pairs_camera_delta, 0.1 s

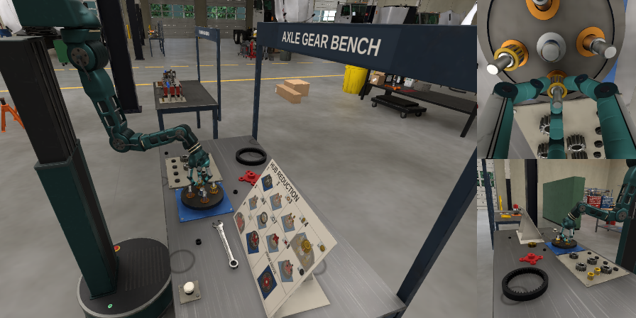R -176 103 1132, -2 87 48, -94 -19 30, 22, tips 0 -18 152, 17 10 152, -17 10 152. Base. Camera 708, 2 -87 -49

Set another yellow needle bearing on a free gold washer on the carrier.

position x=+0 y=+0 z=+0 rotation rx=+0.0 ry=+0.1 rz=-0.1 grip=+1 thumb thumb_x=+0 thumb_y=-1 thumb_z=+0 index index_x=+1 index_y=+0 index_z=+0 middle middle_x=-1 middle_y=+0 middle_z=+0
